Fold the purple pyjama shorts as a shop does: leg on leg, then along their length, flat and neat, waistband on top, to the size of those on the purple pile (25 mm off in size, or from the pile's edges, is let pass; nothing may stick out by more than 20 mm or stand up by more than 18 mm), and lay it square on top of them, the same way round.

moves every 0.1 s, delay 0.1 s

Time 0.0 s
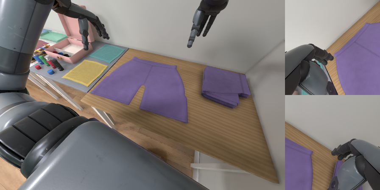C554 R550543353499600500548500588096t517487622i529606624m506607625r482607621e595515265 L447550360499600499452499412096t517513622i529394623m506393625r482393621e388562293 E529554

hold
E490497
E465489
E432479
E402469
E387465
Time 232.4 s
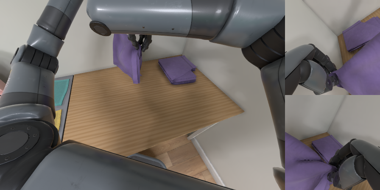C552 R494548356494598516576494564002t515542621i525561624m506562625r487555621e560514294 L463548404499600508416504446001t517458622i525441625m506441625r487448621e413544317 E514552

hold
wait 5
B500500496
L500498500 B500500487
B500500474
L503499500 B500500462
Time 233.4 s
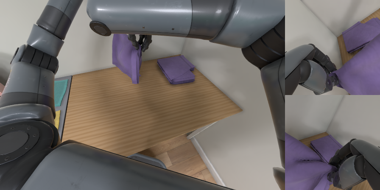C552 R494548356494598516576494564002t515542621i525561624m506562625r487555621e560514295 L463548404499600508416504445001t517458622i525441625m506441625r487448621e413544316 E514552

B500500452
R503499499 L503499499 B500500444
R502499499 L502499499 B500500437
B500500432
Lt505467481 B500500427
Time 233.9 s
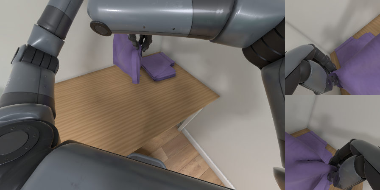C552 R494548356494598516576494564002t515542621i525561624m506562625r487555621e559514296 L463548404499600508416504446001t517458622i525441625m506441625r487448621e411544315 E514552

R501499499 B500500423
L501499499 B500500421
R501499499 B500500421
B500500422
B500500426
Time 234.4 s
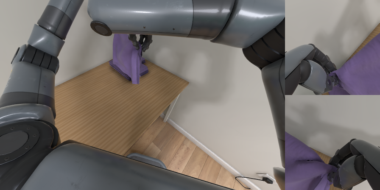C552 R494548356494598516576494564002t514542621i525561624m506562625r487555621e559514296 L463548404499600508416504446001t517458622i525441625m506441625r487448621e411544315 E514552

B500500431
B500500438
B500500446
R499499499 B500500455
L498499499 B500500464
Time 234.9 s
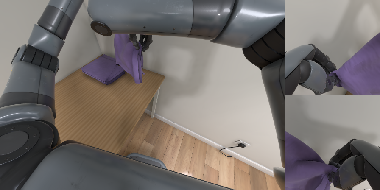C552 R494548356494598516576494564002t514542621i525560624m506562625r487555621e559514295 L463548404499600508416503446000t517458622i525441625m506441625r487448621e412544316 E514552

R498499499 B500500474
L498499499 B500500485
R498499499 L497499499 B502500498
B509500512
B520500527
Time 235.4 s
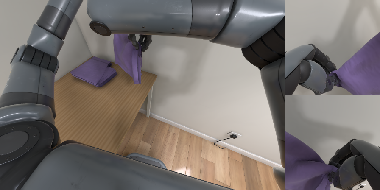C552 R494548356494598517576494564002t514542621i525560624m506562625r487555621e561514294 L462548404499600508416503446000t517458622i525441625m506441625r487448621e413544317 E514552

R499501502 B531501542
L499503504 B541502554
L498502503 B549503562
R498500501 L497500501 B555503568
B557504571
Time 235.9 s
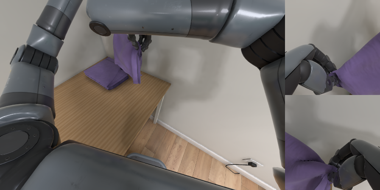C552 R493548356494598516576494564002t514542621i525560624m506562625r487555621e561514290 L462548404499600508416504446001t517458622i525441625m506441625r487448621e415544316 E514552

B557504572
B555504569
B551503563
B544503553
B535502542
